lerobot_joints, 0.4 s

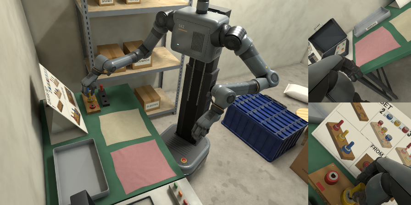R joints 0 29 -1 99 17 -57 20, 565 -414 73, 8 1 -100, 97 -21 8, 8, tips 17 36 123, 25 62 124, 6 58 124, -13 42 57. L joints -19 50 -7 131 32 -60 20, 449 310 130, 1 0 -100, -98 21 -1, 56, tips 17 -11 124, 27 -82 125, 6 -83 125, -13 -40 67. Torso joints 741. Base. Camera 1216 589 915, -63 -47 -62, -63 77 5
{"right_j1.pos": -0.3, "right_j2.pos": 29.0, "right_j3.pos": -0.6, "right_j4.pos": 98.6, "right_j5.pos": 17.4, "right_j6.pos": -56.9, "right_j7.pos": 20.1, "right_grip.pos": 8, "right_thumb_x.pos": 17.0, "right_thumb_y.pos": 35.9, "right_thumb_z.pos": 123.2, "right_index_x.pos": 24.9, "right_index_y.pos": 62.1, "right_index_z.pos": 124.5, "right_middle_x.pos": 5.6, "right_middle_y.pos": 58.0, "right_middle_z.pos": 124.1, "right_ring_x.pos": -13.5, "right_ring_y.pos": 42.2, "right_ring_z.pos": 56.8, "left_j1.pos": -18.9, "left_j2.pos": 50.2, "left_j3.pos": -7.0, "left_j4.pos": 131.1, "left_j5.pos": 32.3, "left_j6.pos": -59.7, "left_j7.pos": 19.8, "left_grip.pos": 58, "left_thumb_x.pos": 17.3, "left_thumb_y.pos": -10.7, "left_thumb_z.pos": 123.7, "left_index_x.pos": 26.8, "left_index_y.pos": -82.4, "left_index_z.pos": 124.8, "left_middle_x.pos": 5.6, "left_middle_y.pos": -83.1, "left_middle_z.pos": 124.6, "left_ring_x.pos": -13.1, "left_ring_y.pos": -40.3, "left_ring_z.pos": 67.0, "t1.pos": 740.9, "forward.pos": 0.0, "left.pos": 0.0, "turn_left.pos": 0.0}

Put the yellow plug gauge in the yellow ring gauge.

{"right_j1.pos": -0.5, "right_j2.pos": 28.6, "right_j3.pos": -0.9, "right_j4.pos": 97.8, "right_j5.pos": 16.9, "right_j6.pos": -55.9, "right_j7.pos": 20.0, "right_grip.pos": 0, "right_thumb_x.pos": 19.0, "right_thumb_y.pos": 53.4, "right_thumb_z.pos": 116.7, "right_index_x.pos": 23.9, "right_index_y.pos": 51.3, "right_index_z.pos": 120.8, "right_middle_x.pos": 5.6, "right_middle_y.pos": 50.0, "right_middle_z.pos": 120.5, "right_ring_x.pos": -13.3, "right_ring_y.pos": 41.4, "right_ring_z.pos": 57.2, "left_j1.pos": -19.0, "left_j2.pos": 50.2, "left_j3.pos": -7.0, "left_j4.pos": 131.1, "left_j5.pos": 32.3, "left_j6.pos": -59.7, "left_j7.pos": 19.7, "left_grip.pos": 58, "left_thumb_x.pos": 17.2, "left_thumb_y.pos": -10.4, "left_thumb_z.pos": 124.1, "left_index_x.pos": 26.7, "left_index_y.pos": -82.7, "left_index_z.pos": 124.8, "left_middle_x.pos": 5.6, "left_middle_y.pos": -83.3, "left_middle_z.pos": 124.7, "left_ring_x.pos": -12.9, "left_ring_y.pos": -40.3, "left_ring_z.pos": 66.7, "t1.pos": 740.9, "forward.pos": 0.1, "left.pos": 0.0, "turn_left.pos": 0.0}
